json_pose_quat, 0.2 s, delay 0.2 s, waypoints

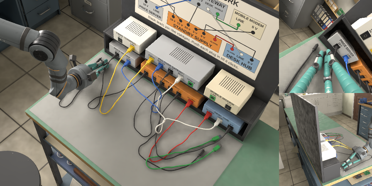R 633 -225 19, 94 6 -34, 34 2 94, 14. Base. Camera -145 -1014 1257, 49 36 -80, 63 -77 4
{"arm": {"position": [0.633, -0.225, 0.019], "rotation": [0.393, 0.559, 0.598, 0.420], "gripper": 0.014}, "base": [0.000, 0.000, 0.000]}

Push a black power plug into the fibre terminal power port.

{"arm": {"position": [0.633, -0.223, 0.041], "rotation": [0.389, 0.553, 0.603, 0.424], "gripper": 0.000}, "base": [0.000, 0.001, 0.000]}
